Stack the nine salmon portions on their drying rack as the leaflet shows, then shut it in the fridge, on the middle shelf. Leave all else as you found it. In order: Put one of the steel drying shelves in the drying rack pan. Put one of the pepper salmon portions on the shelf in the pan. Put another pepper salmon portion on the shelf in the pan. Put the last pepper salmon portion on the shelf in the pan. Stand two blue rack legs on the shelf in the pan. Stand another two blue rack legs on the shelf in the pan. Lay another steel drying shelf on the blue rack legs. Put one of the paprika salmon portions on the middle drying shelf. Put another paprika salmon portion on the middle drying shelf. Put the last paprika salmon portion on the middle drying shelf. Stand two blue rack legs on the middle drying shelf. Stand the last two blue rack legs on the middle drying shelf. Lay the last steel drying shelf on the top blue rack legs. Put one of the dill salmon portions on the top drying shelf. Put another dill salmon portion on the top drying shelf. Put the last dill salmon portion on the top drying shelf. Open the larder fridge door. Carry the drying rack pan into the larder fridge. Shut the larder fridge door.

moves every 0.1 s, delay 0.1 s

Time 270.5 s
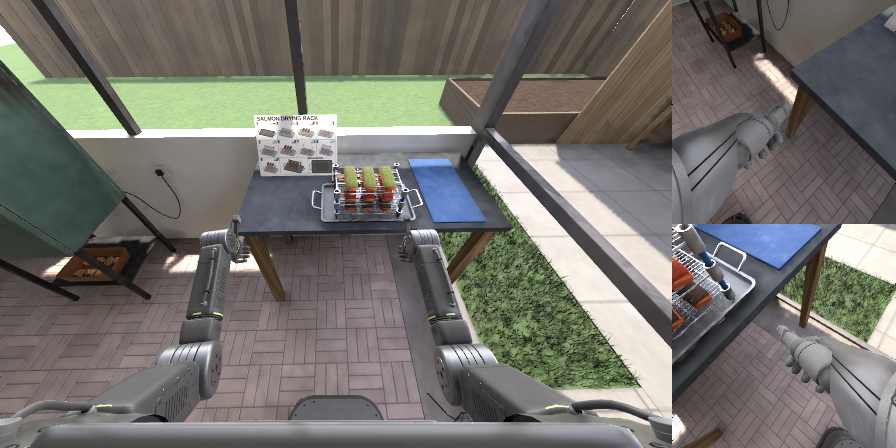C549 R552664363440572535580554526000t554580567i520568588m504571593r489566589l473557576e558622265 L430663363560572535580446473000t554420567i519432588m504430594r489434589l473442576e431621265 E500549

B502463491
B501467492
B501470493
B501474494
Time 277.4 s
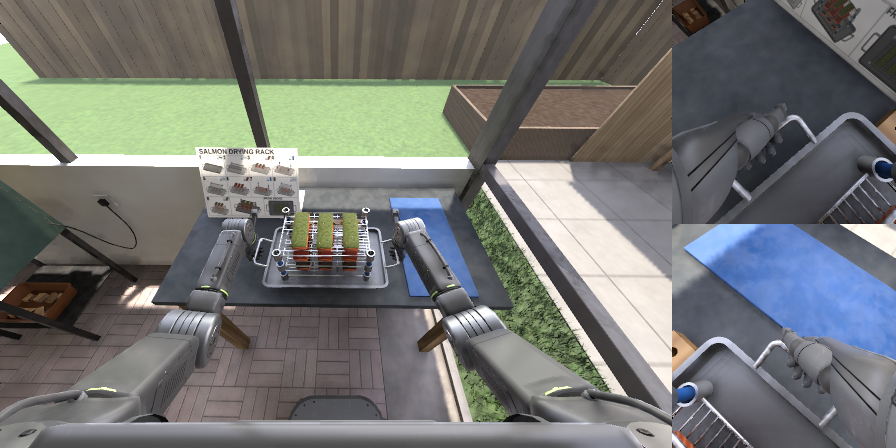C549 R546670366439576523579559516000t550582566i519567586m504560587r489557583l473556574e567613276 L440670367562576521579441482000t550418566i519433586m504441586r489443583l473444574e433613276 E500549

L500494497t502501500i500504498 B497501500
Rt502499500 B493503500
B488505501
B484506501
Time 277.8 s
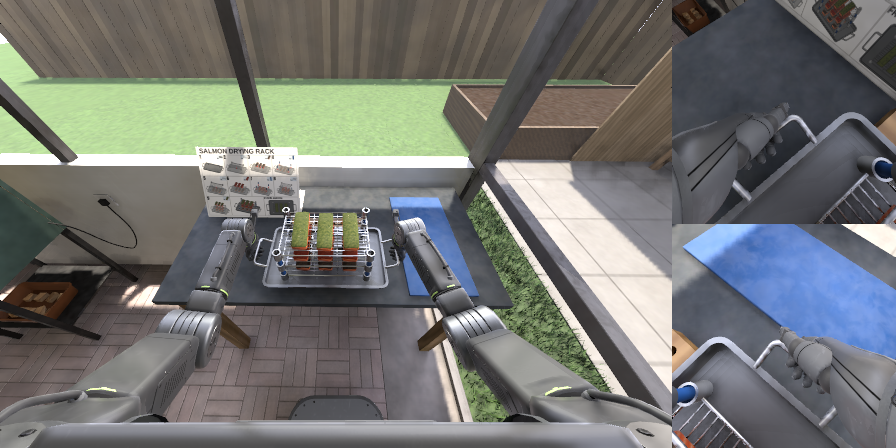C549 R546670366439576523579559516000t552581566i519567586m504560587r489557583l474556574e566613275 L440670367562576521579441482000t552419567i519433586m504441586r489443583l473444574e432613275 E500549

B479508502
B475510502
B471511502
Lt501500500 B468512502
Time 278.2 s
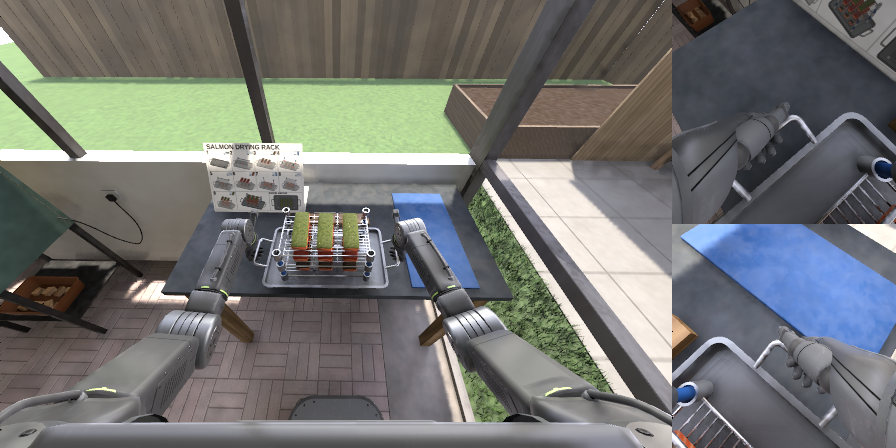C549 R546670366439576523579559516000t553581567i519567586m504560587r489557583l474556574e567614275 L440670367562576521579441482000t553419567i519433586m504441586r489443583l473444574e432613275 E500549

B464514502
B460515502
B456517503
B453518503
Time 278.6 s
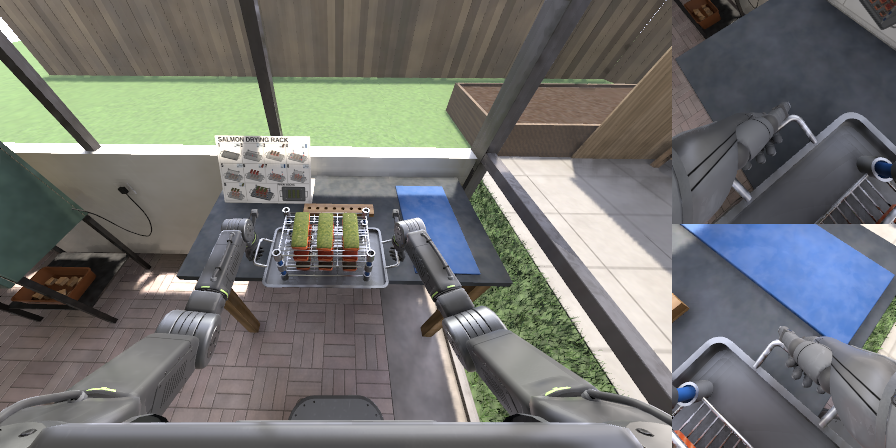C549 R546670366439576523579559516000t553581567i519567586m504560587r489557583l474556574e567613275 L440670367562576521579441482000t554419567i519433586m504441586r489443583l473444574e432613275 E500549

B450519503
B447520504
B445522504
B442523504
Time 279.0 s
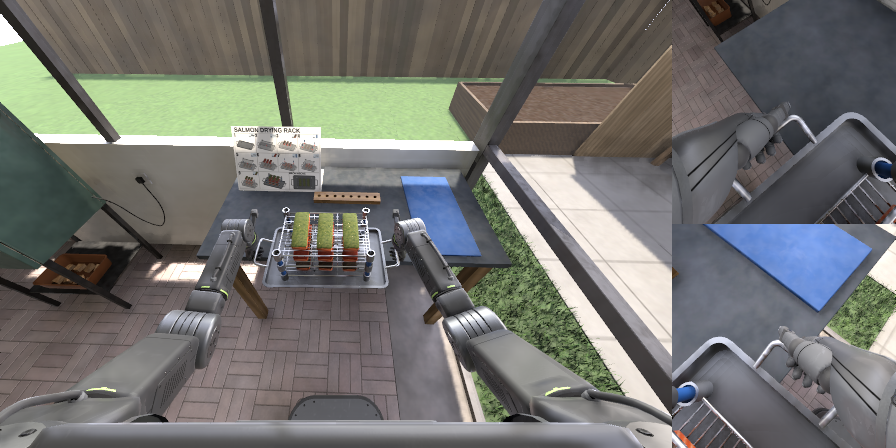C549 R546670366439576523579559516000t553581567i519567586m504560587r489557583l474556574e567614275 L440670367562576521579441482000t554419567i519433586m504441586r489443583l473444574e432613275 E500549

B439523504
B437524504
B436525504
B434525504
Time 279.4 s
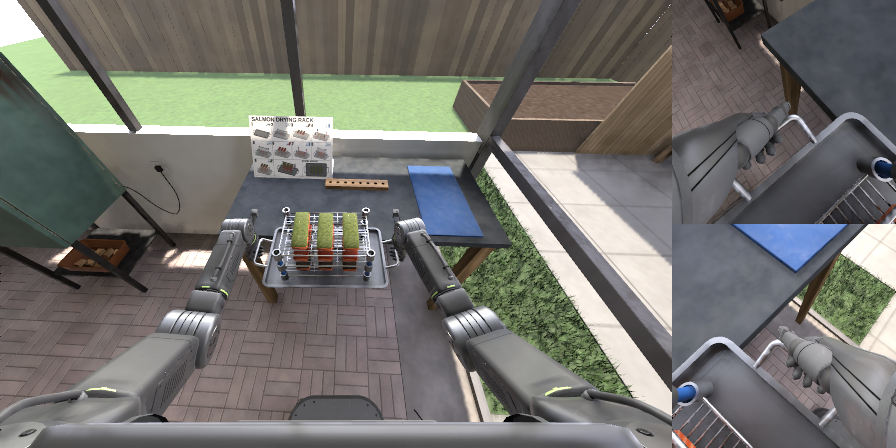C549 R546670366439576523579559516000t553581567i519567586m504560587r489557583l474556573e567613275 L440670367562576521579441482000t554419567i519433586m504441586r489443583l473444574e433613275 E500549

B432525504
B431526504
B431527505
B430527505
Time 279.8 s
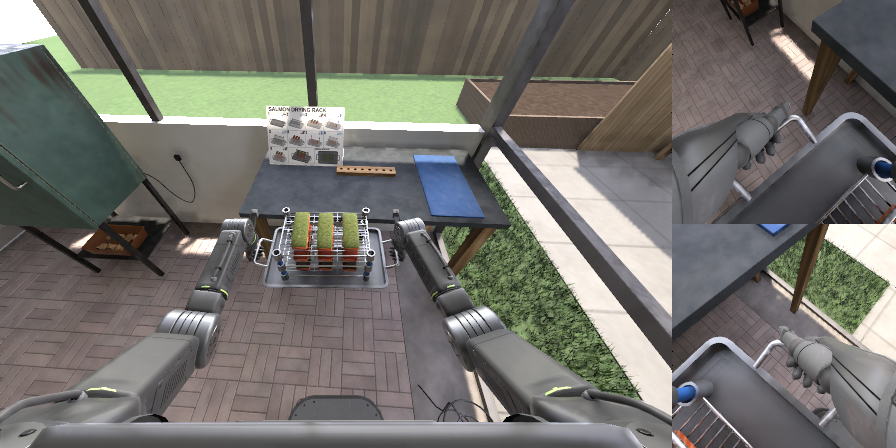C549 R546670366439576523579559516000t553581567i519567586m504560587r489557583l474556573e567613276 L440670367562576521579441482000t554419567i519433586m504441586r489443583l473444574e433613276 E500549

B430527504
B430527504
B430527505
B430526505
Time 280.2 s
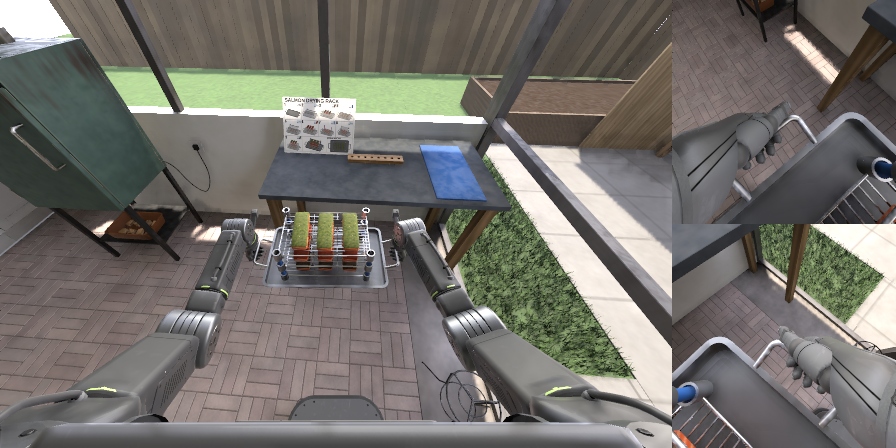C549 R546670366439576523579559516000t553581567i519567586m504560587r489557583l474556573e567613276 L440670367562576521578441482000t554419567i519433586m504441586r489443583l473444574e433613276 E500549

B431526504
B433526504
B434526504
B435525504
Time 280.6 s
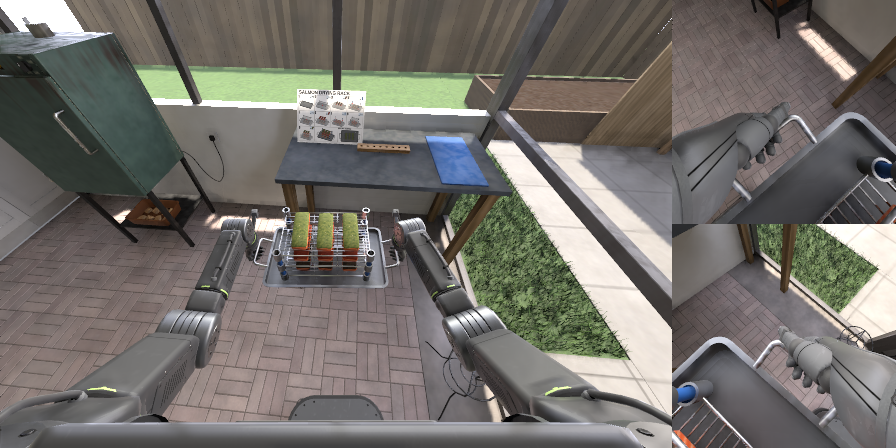C549 R546670367439576523579559516000t553581567i519567586m504560587r489557583l474556573e567613276 L440670368562576521579441482000t554419567i519433586m504441586r489443583l473444574e433613276 E500549

B437524504
B440523504
B442522504
B444521504
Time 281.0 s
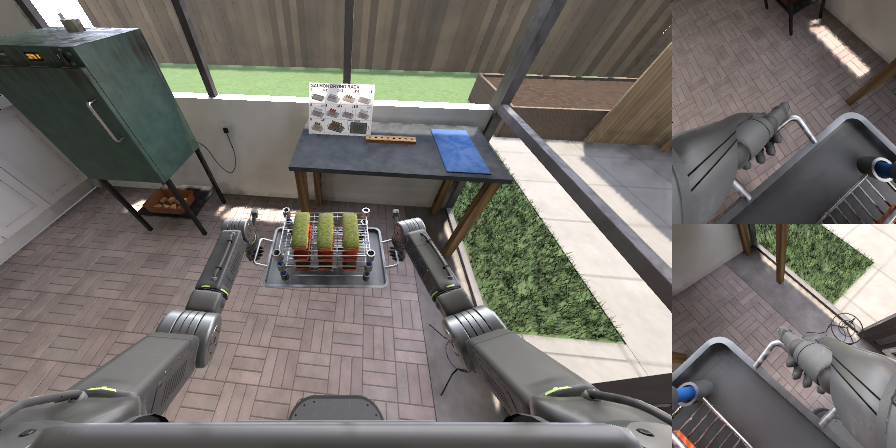C549 R546670367439576523579559516000t553581567i519567586m504560587r489557583l474556574e567613277 L440670368562575521578441482000t554419567i519433586m504441586r489443583l473444574e433613276 E500549

B447520504
B450519503
B453518503
B456517503
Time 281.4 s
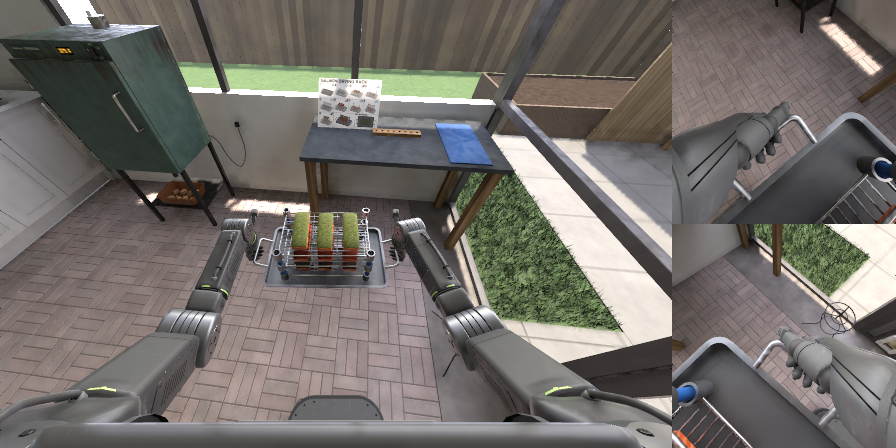C549 R546670367439576523579559516000t553581567i519567586m504560587r489557583l474556574e567613277 L440670368562575521578441482000t554419567i519433586m504441586r489443583l473444574e433613277 E500549

B460516502
B464514502
B468512502
B472511502
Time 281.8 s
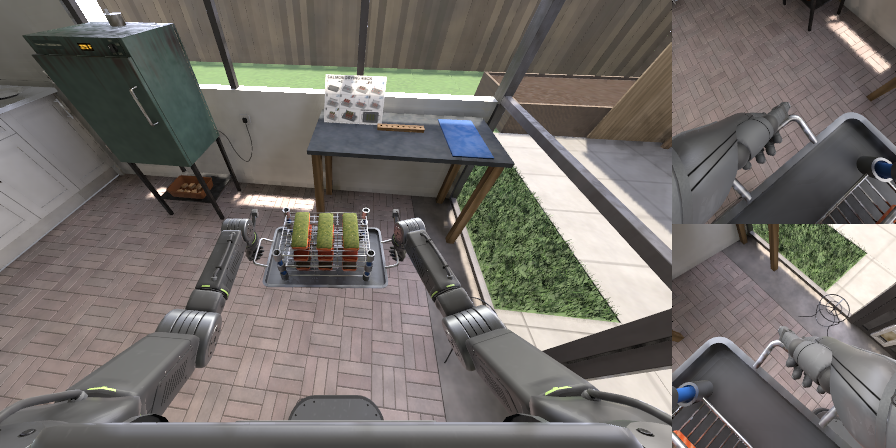C549 R546670367439576523579559516000t553581567i519567586m504560587r489557583l473556573e567613277 L440670368562575522578441482000t554419567i519433586m504441586r489443583l473444574e433613277 E500549

B476510502
B479508501
B484506501
B488504501
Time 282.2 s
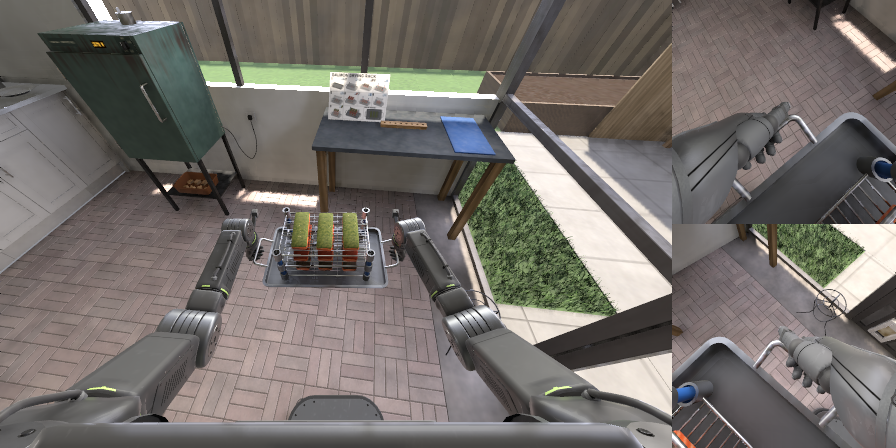C549 R546670367439576523579559516000t553581567i519567586m504560587r489557583l474556574e567613277 L440670368562575521578441482000t554419567i519433586m504441586r489443583l473444574e433613277 E500549

B493503500
hold
B501499502
B504495506
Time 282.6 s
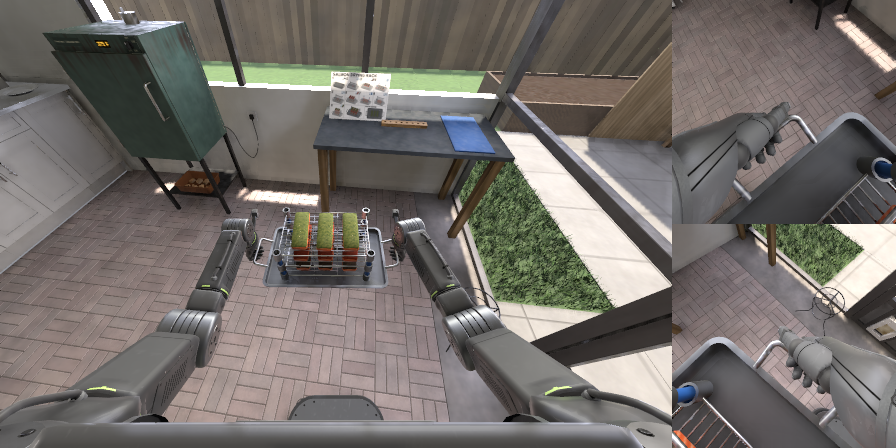C549 R546670367439576523579559516000t553581567i519567586m504560587r489557583l473556573e567613277 L440670368562575522578441482000t554419567i519433586m504441586r489443583l473444574e433613277 E500549

B507492510
B510489514
B513486519
B517483523
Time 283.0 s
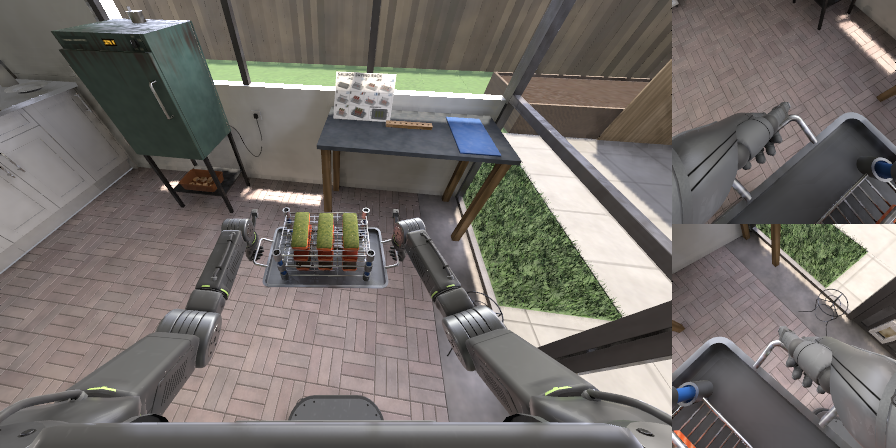C549 R546670367439576523579559516000t553581567i519567586m504560587r489557583l474556573e567613276 L440670368562575521578441482000t554419567i519433586m504441586r489443583l473444574e433613276 E500549

B520480527
B523477531
B526474535
B529471539
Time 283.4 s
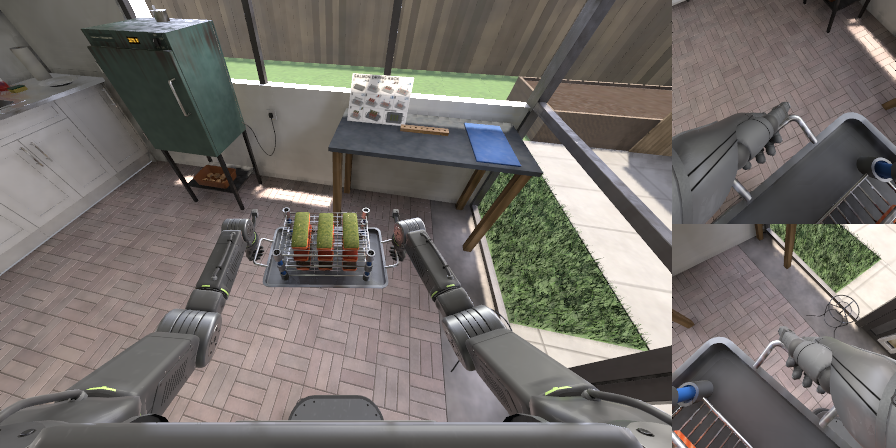C549 R546670367439576523579559516000t553581567i519567586m504560587r489557583l474556573e567613277 L440670368562575521578441482000t554419567i519433586m504441586r489443583l473444574e433613277 E500549

B531469543
B534466546
B536464549
B539462552
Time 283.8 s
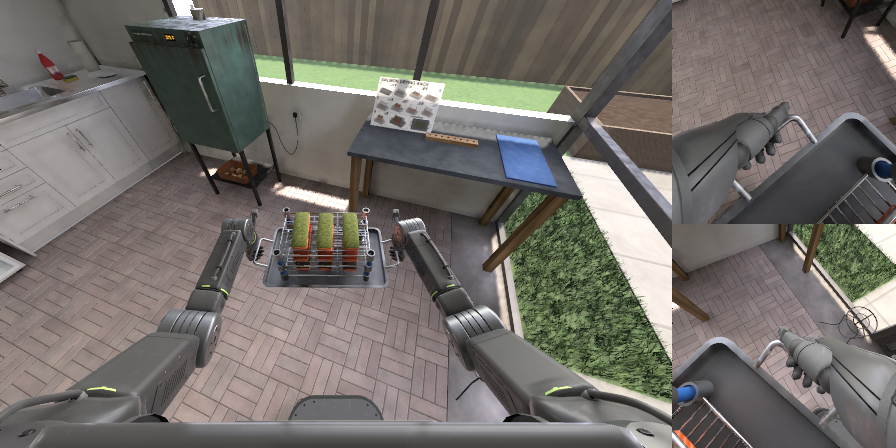C549 R546670367439576523579559517000t553581567i519567586m504560587r489557583l474556573e567613277 L440670368562576521578441482000t554419567i519433586m504441586r489443583l473444574e433613277 E500549

B541460555
B544458558
B546456561
B547454563
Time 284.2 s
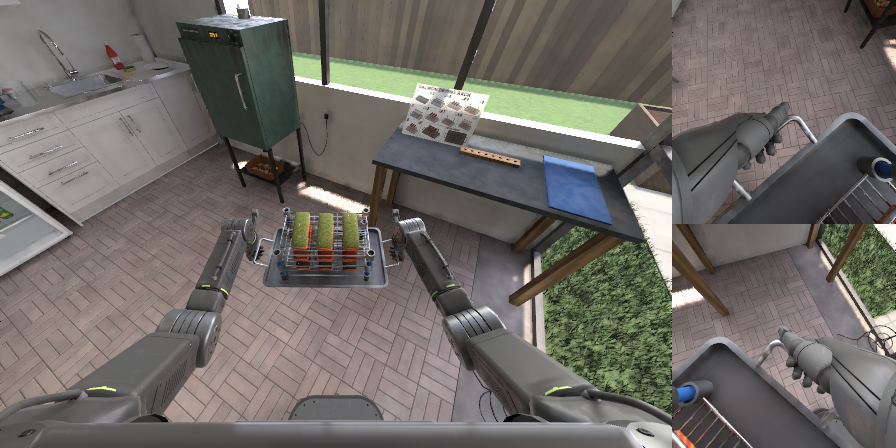C549 R546670367439576523579559517000t553581567i519567586m504560587r489557583l474556573e567613277 L440670368562576521579441482000t554419567i519433586m504441586r489443583l473444574e433613277 E500549

B548453565
B550452567
B552451568
B553450569
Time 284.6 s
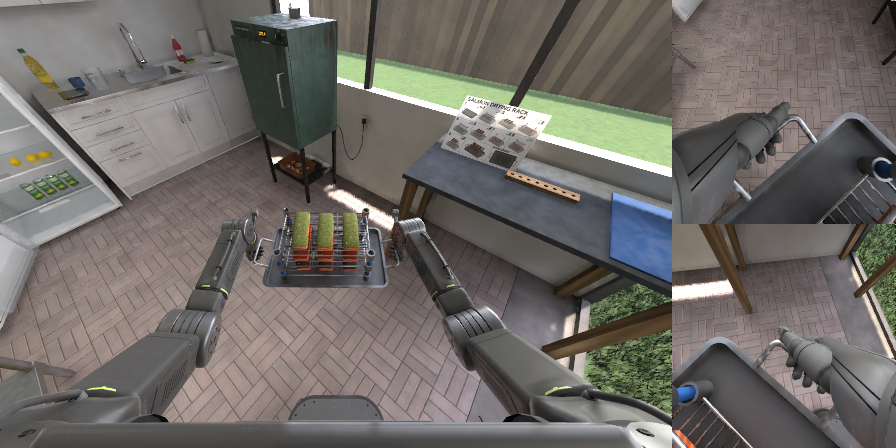C549 R546670367439576523579559517000t553581567i519567586m504560587r489557583l474556573e566613277 L440670368562576521579441482000t554419567i519433586m504441586r489443583l473444574e432613277 E500549

B553450570
B554449572
B555449572
B555448572
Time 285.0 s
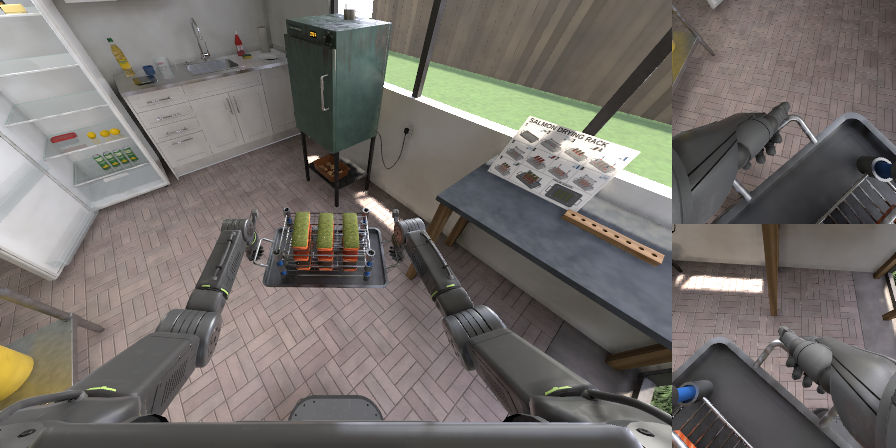C549 R546670367439576523579559517000t553581567i519567586m504560587r489557583l474556573e566613276 L440670368562576521579441482000t554419567i519433586m504441586r489443583l473444574e432613276 E500549

B554448572
R501494497 B554449572
B554449571
B553450570
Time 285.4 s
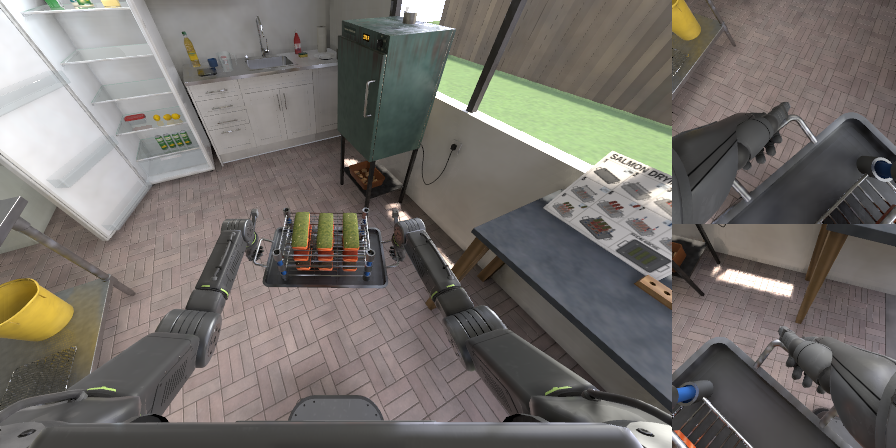C549 R546670367439575523579559517000t553581567i519567586m504560587r489557583l474556573e566613276 L440670368562576521579441482000t554419567i519433586m504441586r489443583l473444574e432613276 E500549

B552450570
B551451568
B550452566
B549454564
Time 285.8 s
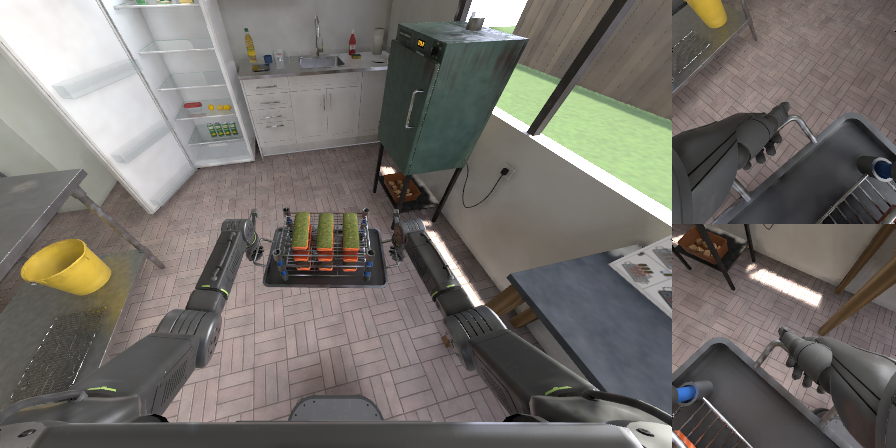C549 R546670366439576523579559517000t553581567i519567586m504560587r489557583l474556573e566613276 L440670367562576521579441482000t554419567i519433586m504441586r489443583l473444574e432613276 E500549

B547455563
B545457560
B543458558
B541460555
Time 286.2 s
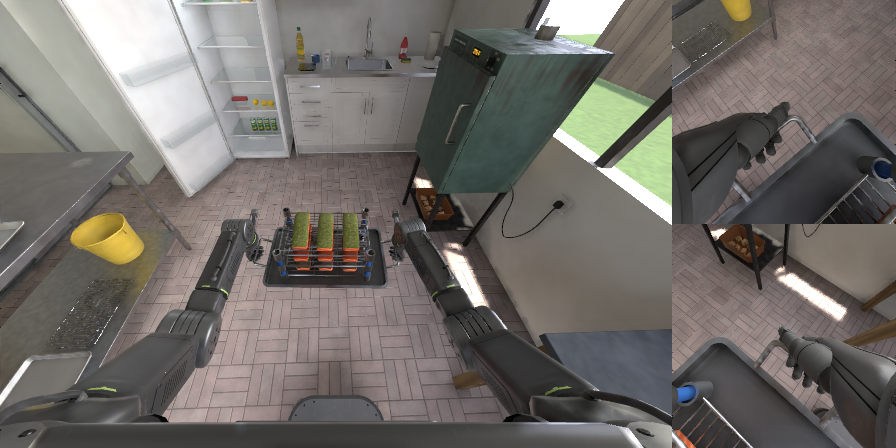C549 R546670366439576523579559516000t553581567i519567586m504560587r489557583l474556573e566613276 L440670367562576521579441482000t554419567i519433586m504441586r489443583l473444574e432613276 E500549

B539462552
B536465548
B533467545
B531469542
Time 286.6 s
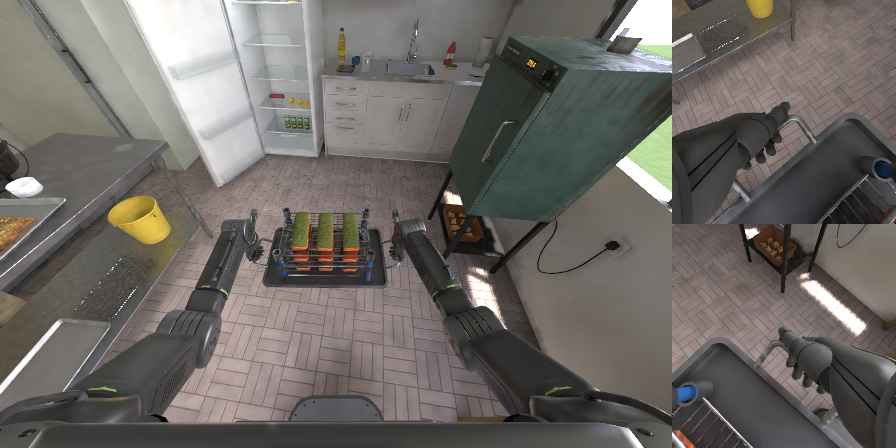C549 R546670366439576523579559516000t553581567i519567586m504560587r489557583l474555573e566613276 L440670367562576521579441482000t554419567i519433586m504441586r489443583l473444574e432613276 E500549

B528472538
B525475534
B522477530
B519480527
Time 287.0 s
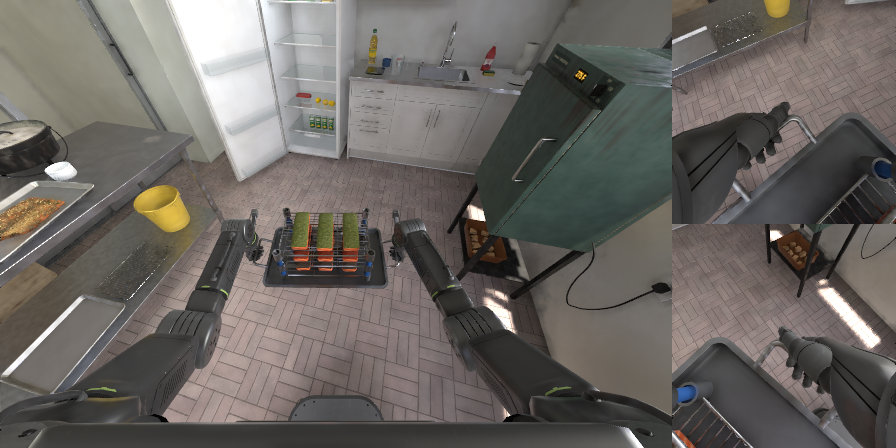C549 R546670366439576523579559516000t553581567i519567586m504560587r489557583l474555573e566613275 L440670367562576521579441482000t554419567i519433586m504441586r489443583l473444574e432613275 E500549

B516483522
B513487518
B510490514
B507493509
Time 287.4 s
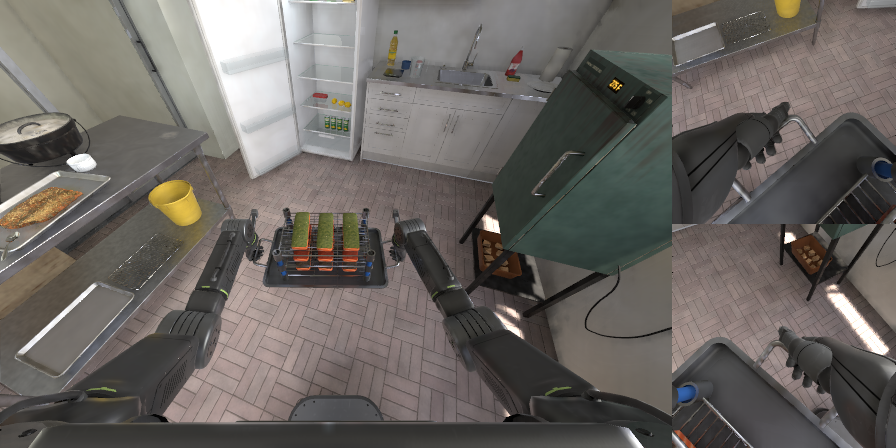C549 R546670366439576523579559516000t553581567i519567586m504560587r489557583l474555573e566613275 L440670367562576521579441482000t554419567i519433586m504441586r489443583l474444574e432613275 E500549

B503496505
hold
hold
hold
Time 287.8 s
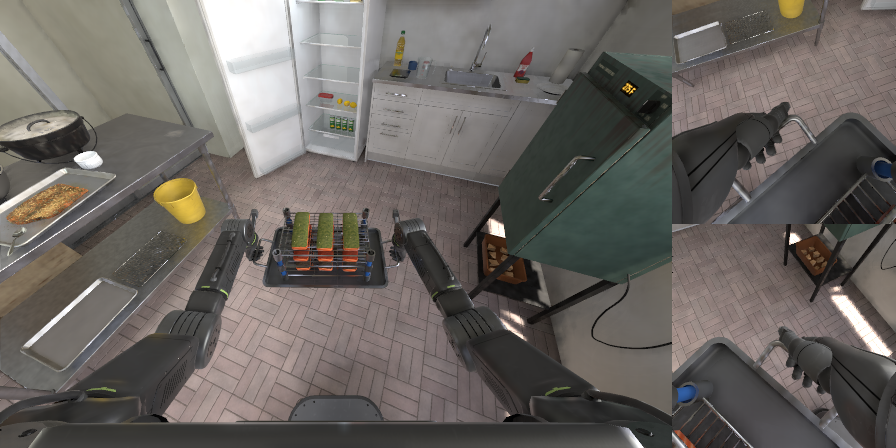C549 R546670366439576523579559516000t553581567i519567586m504560587r489557583l474555573e567613275 L440670367562576521579441482000t554419567i519433586m504441586r489443583l474444574e432613275 E500549

hold
hold
hold
hold
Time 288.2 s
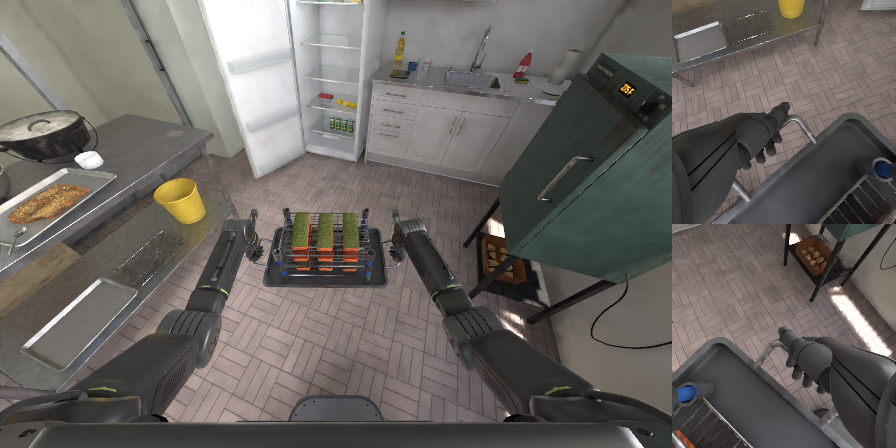C549 R546670366439576523579559516000t553581567i519567586m504560587r489557583l474555573e567613276 L440670367562576521579441482000t554419567i519433586m504441586r489443583l473444574e433613276 E500549

hold
hold
R502493496500500500500 L499493496500500500500
hold
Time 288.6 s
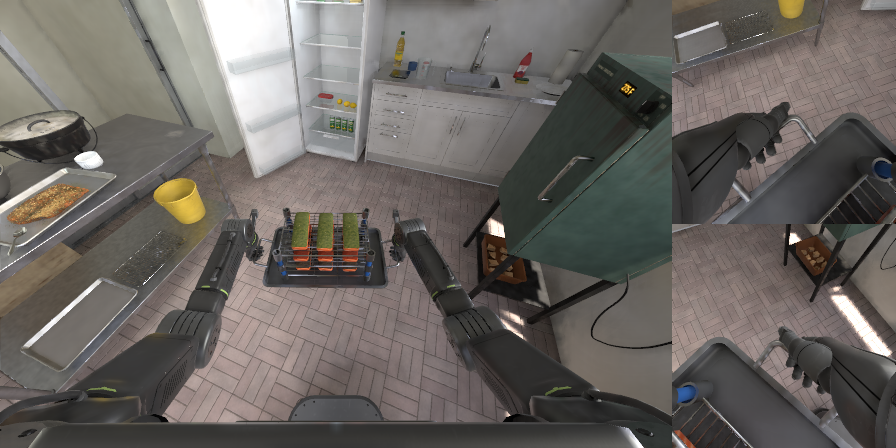C549 R546670366439576523579559516000t553581567i519567586m504560587r489557583l474555573e567613276 L440670367562576521579441482000t554419567i519433586m504441586r489443583l473444574e433613276 E500549

hold
B502501500
B507502499
B512503499
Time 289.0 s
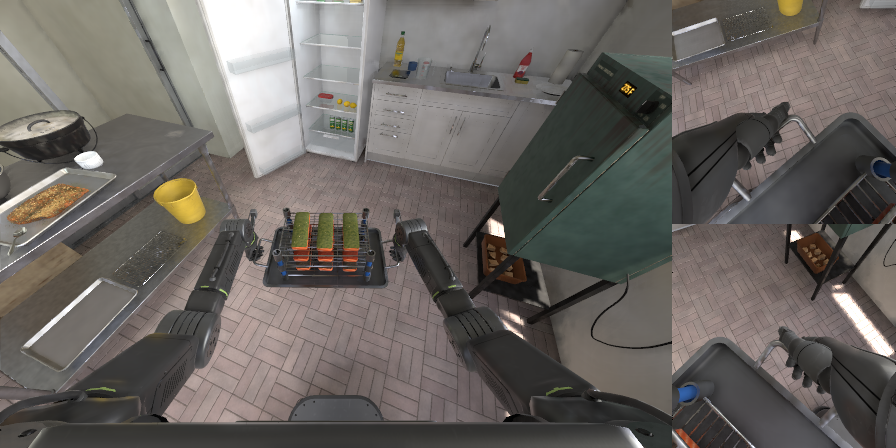C549 R546670366437574523578561517000t553581567i519567586m504560587r489557583l474555573e567614276 L440670367563574521577439482000t554419567i519433586m504441586r489443583l473444574e432613276 E500549

B518505498
B524507498
L499494499500500502500 B529508497
L498494498 B533510497
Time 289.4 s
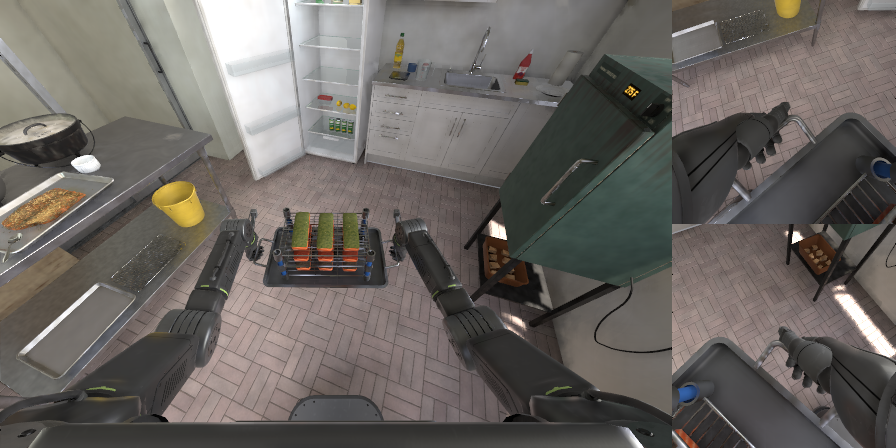C549 R546670367437574523578561517000t553581567i519567586m504560587r489557583l474555573e567613277 L440670368563574522577439482000t554419567i519433586m504441586r489443583l473444574e432613277 E500549

B538511496
B542512496
R501494497 B545513496
R501494498500500498500 B548514495
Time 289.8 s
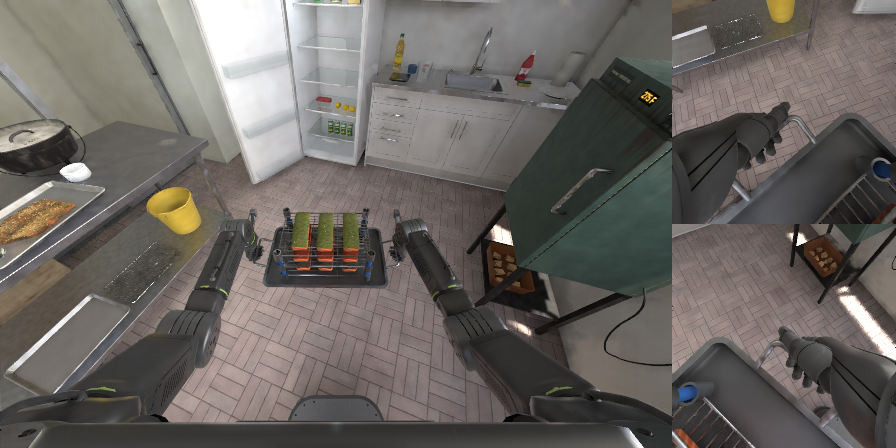C549 R546670367437574523578561517000t553581567i519567586m504560587r489557583l474555573e567614277 L440669368563574522577439482000t554419567i519433586m504441586r489443583l473444574e432613277 E500549

B551514495
R501494497 B553515495
B554516495
B555516494
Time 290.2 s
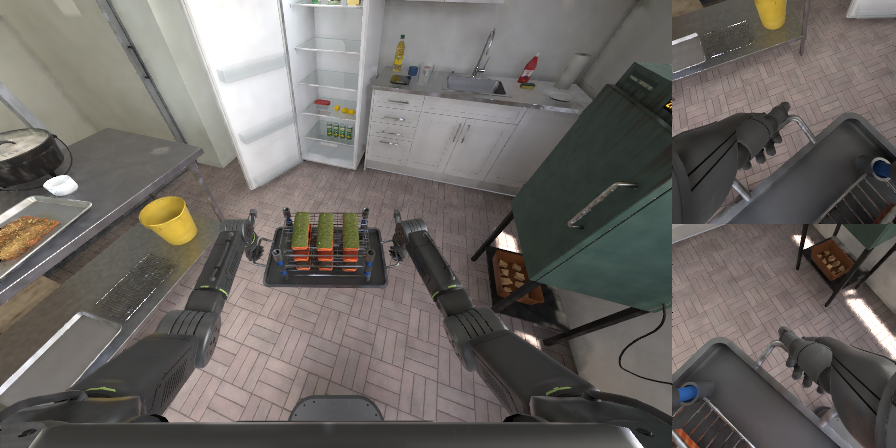C549 R546670367437574523578561517000t553581567i519567586m504560587r489557583l474555573e567614276 L440670368563574522577439482000t554419567i519433586m504441586r489443583l473444574e432613276 E500549

B556516494
B556516495
B554515495
B552515495
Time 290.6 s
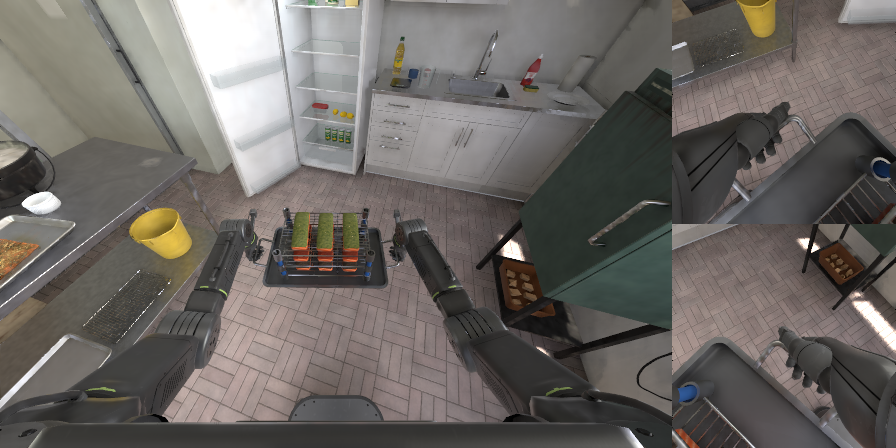C549 R546670366437574523578561517000t553581567i519567586m504560587r489557583l474555573e567614276 L440670367563574522577439482000t554419567i519433586m504441586r489443583l473444574e432613276 E500549

B551515495
L500493495 B548514495
B545512495
B541512496
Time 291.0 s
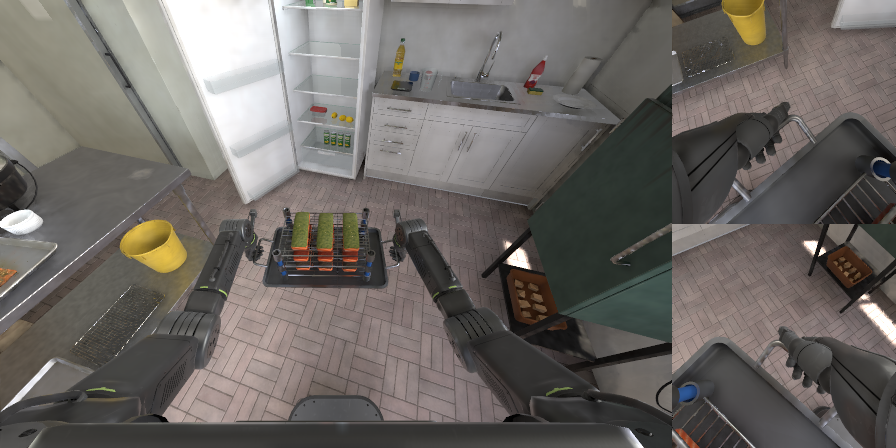C549 R546670366437574523578561517000t553581567i519567586m504560587r489557583l474555573e567614275 L440670367563574522577439482000t554419567i519433586m504441586r489443583l473444574e433613275 E500549

B537511496
B533509497
B528508497
B523507498
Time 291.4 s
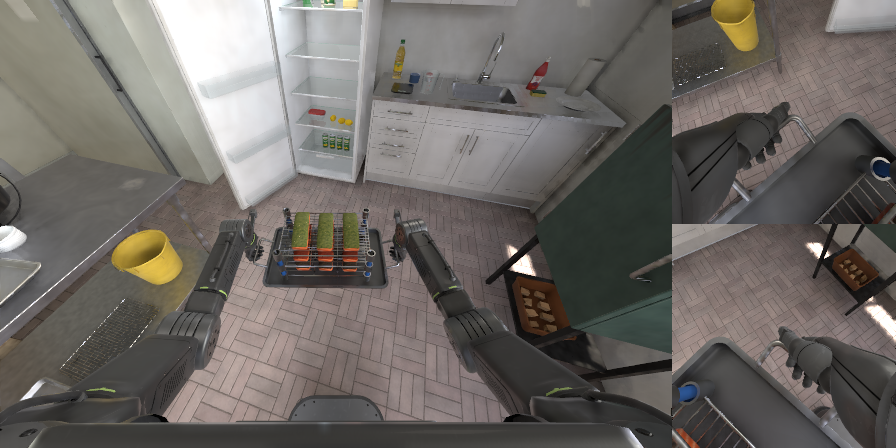C549 R546670366437574523578561517000t553581567i519567586m504560587r489557583l474555573e568614275 L440670367564574522577439482000t554419567i519433586m504441586r489443583l474444574e433613275 E500549

B518505498
B512503499
B506502499
B503501500
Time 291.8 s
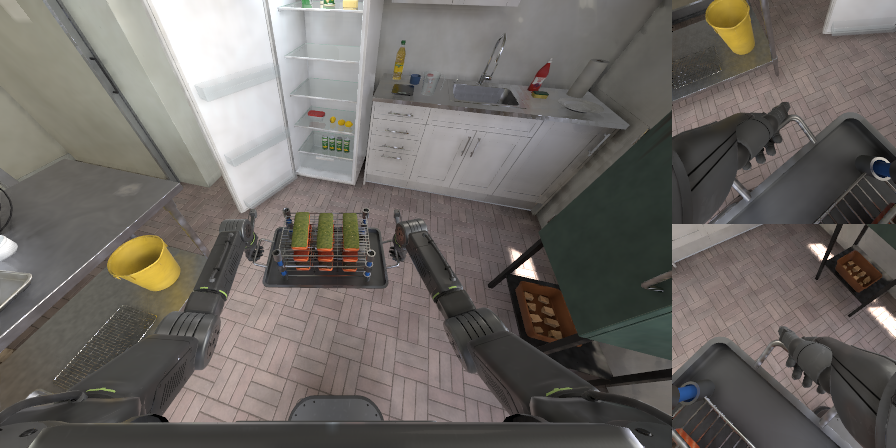C549 R546670366437574523578561517000t553581567i519567586m504560587r489557583l474555573e568614274 L440670367564574522577439482000t554419567i519433586m504441586r489443583l474444574e433613274 E500549

B505501500
B510502499
B516504498
B522506498
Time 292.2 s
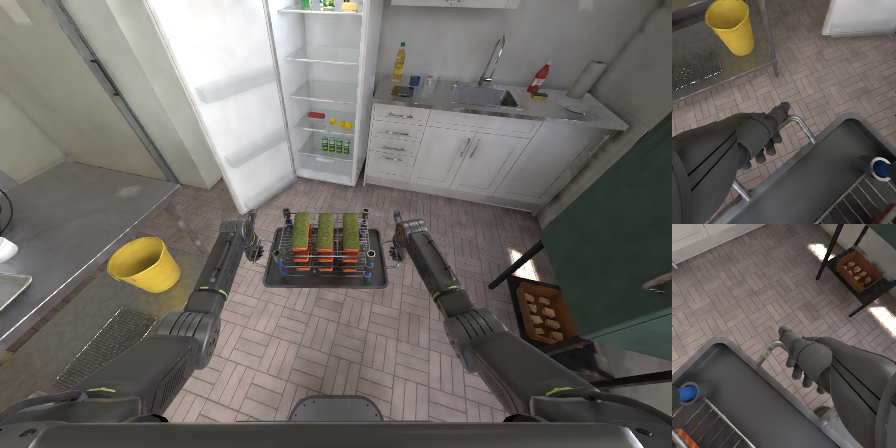C549 R546669367437574524578561517000t553581567i519567586m504560587r489557583l474555573e567614277 L440669368563574522577439482000t554419567i519433586m504441586r489443583l473444574e432613277 E500549

B527507498
B532508498
B536509497
B540510496
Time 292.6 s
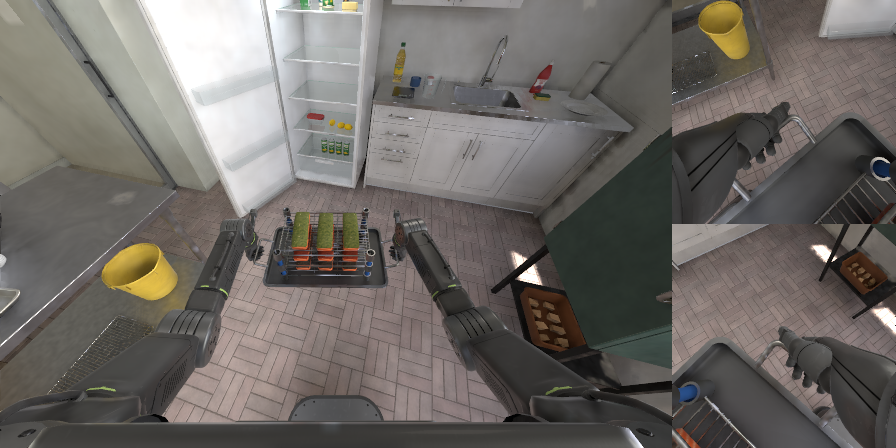C549 R546670367437574523578561517000t553581567i519567586m504560587r489557583l474555573e567613276 L440670368563574522577439482000t554419567i519433586m504441586r489443583l473444574e433613276 E500549

B544510496
B548511496
B550512496
B552513496
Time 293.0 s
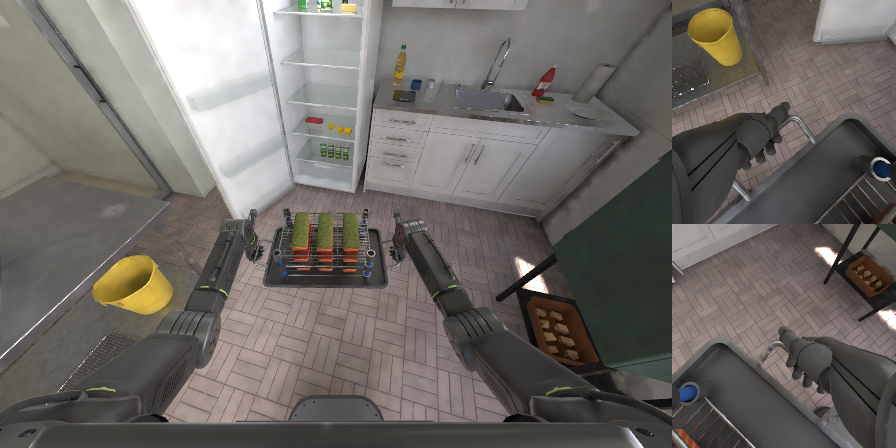C549 R546669367437574523578561517000t553581567i519567586m504560587r489557583l474555573e567614277 L440669368563574522577439482000t554419567i519433586m504441586r489443583l473444574e432613277 E500549

B554513496
B555513495
B555513495
B555513495
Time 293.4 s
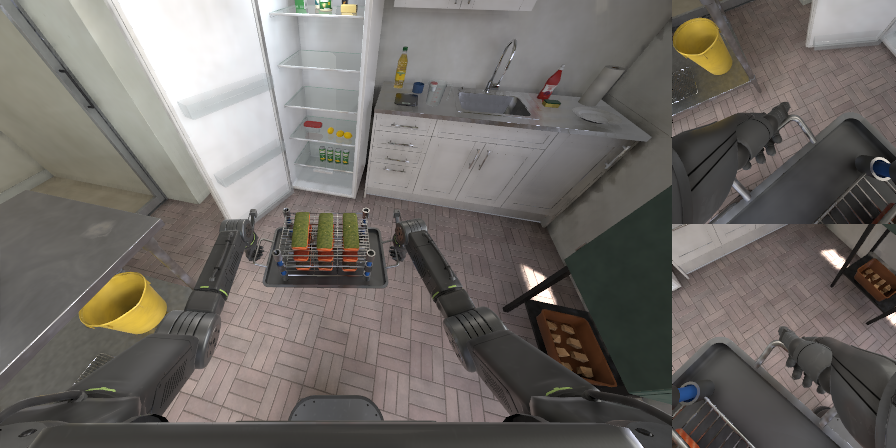C549 R546670366437574523578561517000t553581567i519567586m504560587r489557583l474555573e567614276 L440670367563574522577439482000t554419567i519433586m504441586r489443583l473444574e433613276 E500549

B555513495
B554513496
B551513496
B549512496
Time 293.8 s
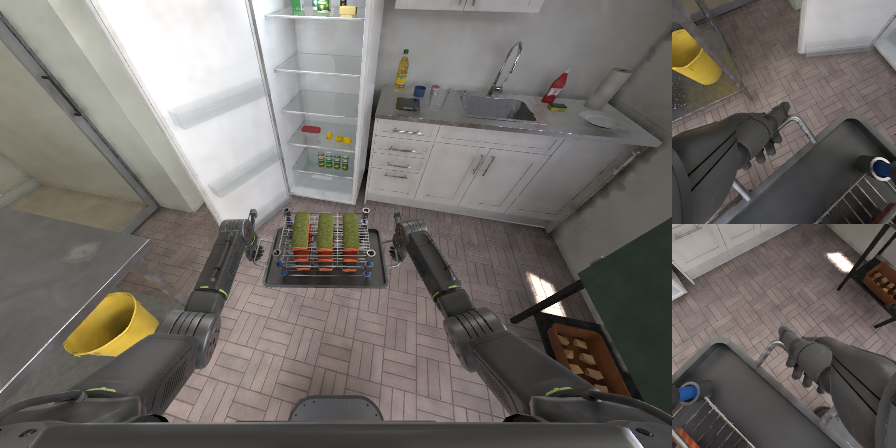C549 R546670366437574523578561517000t553581567i519567586m504560587r489557583l474555573e567614275 L440670367563574522577439482000t554419567i519433586m504441586r489443583l473444574e432613275 E500549

B546511496
B543510496
B539509496
B534509497
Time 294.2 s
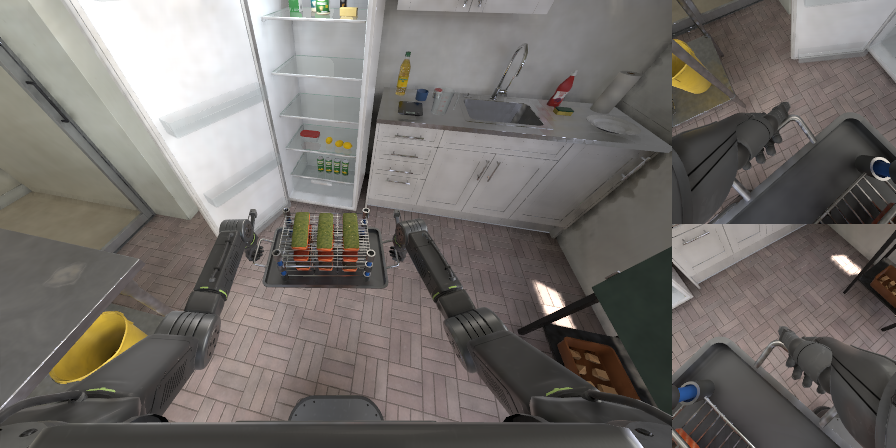C549 R546670366437574523578561517000t553581567i519567586m504560587r489557583l474555573e568614275 L440670367564574522577439482000t554419567i519433586m504441586r489443583l474444574e433613275 E500549

B529508498
B525506498
B520504498
B514503499
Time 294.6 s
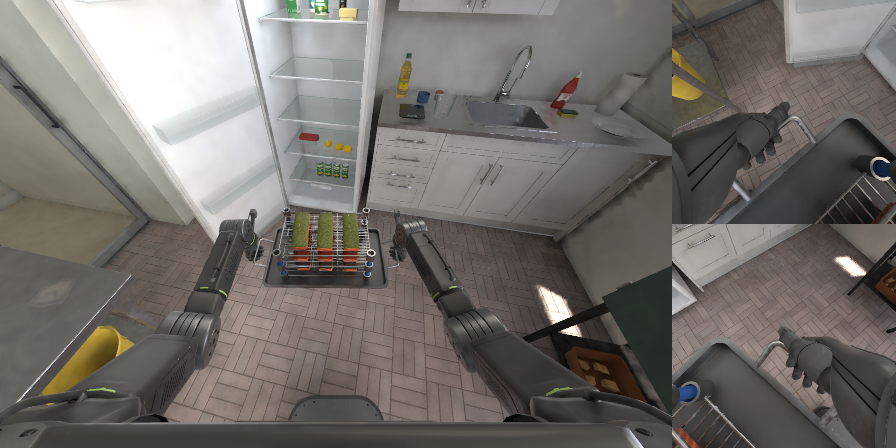C549 R546670366437574523578561517000t553581567i519567586m504560587r489557583l474555573e568614274 L440670367564574522577439482000t554419567i519433586m504441586r489443583l474444574e433613275 E500549

B508502500
B504501500
B504502499
B508503498
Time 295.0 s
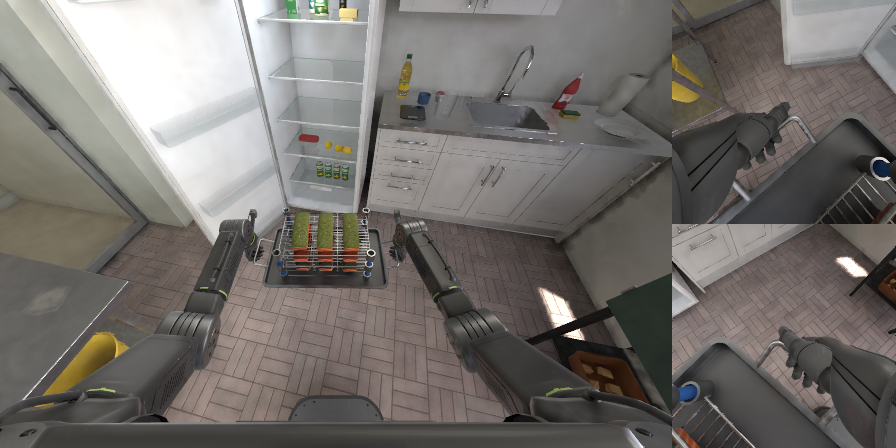C549 R546670366437574523578561517000t553581567i519567586m504560587r489557583l474555573e567614274 L440670367563574522577439482000t554419567i519433586m504441586r489443583l474444574e432613275 E500549

B514505498
B520507497
B525509496
B530510496
